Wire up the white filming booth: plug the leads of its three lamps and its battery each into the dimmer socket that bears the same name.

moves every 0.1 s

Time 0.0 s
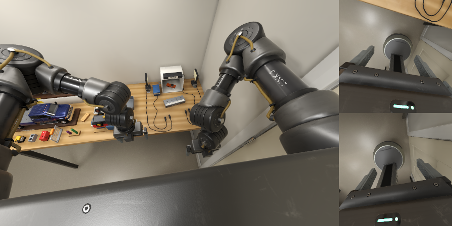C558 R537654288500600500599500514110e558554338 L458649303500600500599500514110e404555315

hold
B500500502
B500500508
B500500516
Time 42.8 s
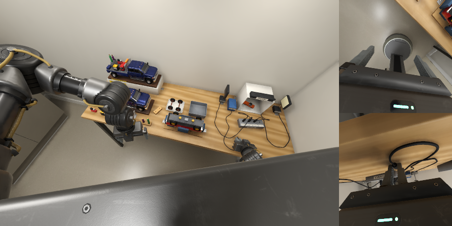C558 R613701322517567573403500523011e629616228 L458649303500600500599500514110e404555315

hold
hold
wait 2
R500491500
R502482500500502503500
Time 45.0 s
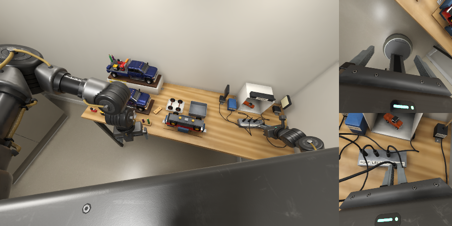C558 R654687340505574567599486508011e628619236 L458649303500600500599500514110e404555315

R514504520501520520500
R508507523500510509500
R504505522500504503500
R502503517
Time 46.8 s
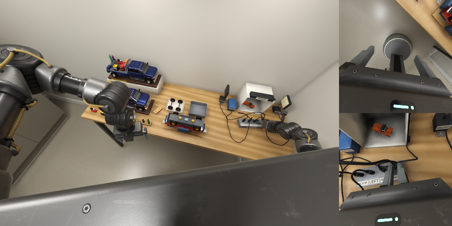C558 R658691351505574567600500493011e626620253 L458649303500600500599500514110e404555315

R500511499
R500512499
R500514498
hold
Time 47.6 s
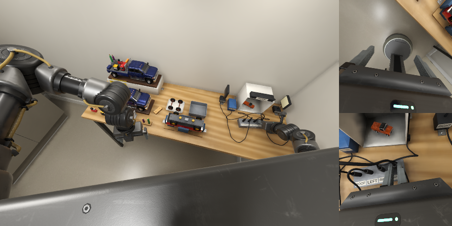C558 R658693351505573568600500493011e625621253 L458649303500600500599500514110e405555315

R500499500
R500498500
hold
hold
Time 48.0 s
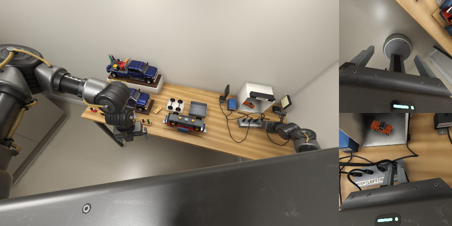C558 R658693351505574567600500493011e625620253 L458649303500600500599500514110e404555315

R500498500500500500515
hold
hold
hold
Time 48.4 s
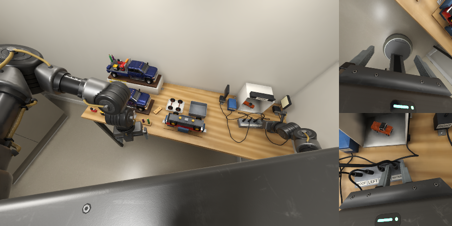C558 R658692351505574567600500493026e626620253 L458649303500600500599500514110e404555315

R500498496
R499492491
R499480482500500500524
R498466472
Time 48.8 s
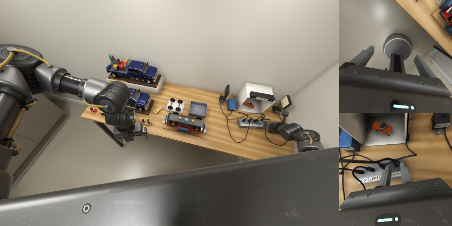C558 R657689347505575566600500493026e626620247 L458649303500600500599500514110e404555315

R498456465
R498453464
R498459470
R498471480
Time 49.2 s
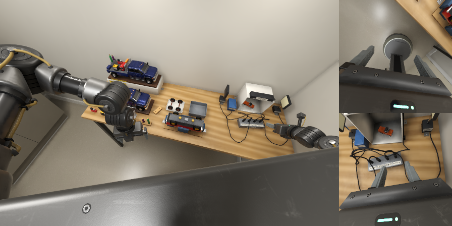C558 R657673335505574567600500493050e631615230 L458649304500600500599500514110e404555315

R499484490
R500494497
R500499499
hold
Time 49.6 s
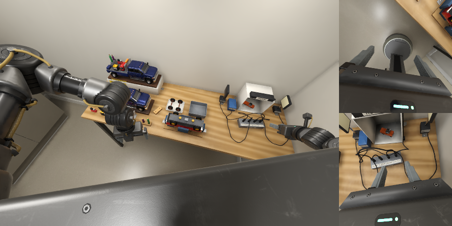C558 R656667331505574567600500493050e632613226 L458649303500600500599500514110e404555315

hold
hold
hold
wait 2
R500500499
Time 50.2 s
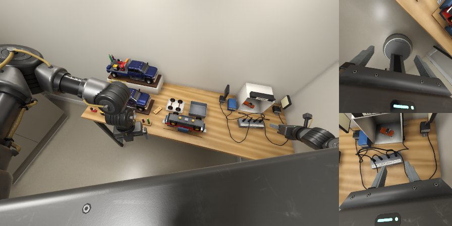C558 R656667331504574567600500493050e632613226 L458649303500600500599500514110e404555315

hold
hold
hold
hold
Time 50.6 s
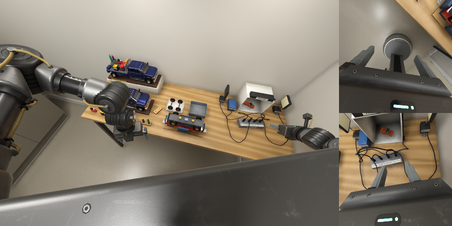C558 R656667331504574567600500493050e632613226 L458649303500600500599500514110e404555315

hold
hold
hold
hold
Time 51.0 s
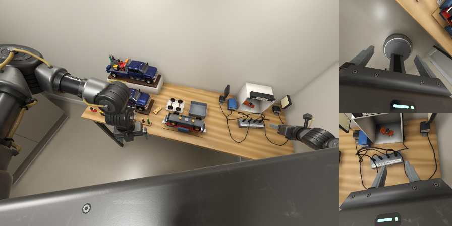C558 R656667331504574567600500493050e632613226 L458649303500600500599500514110e404555315

done
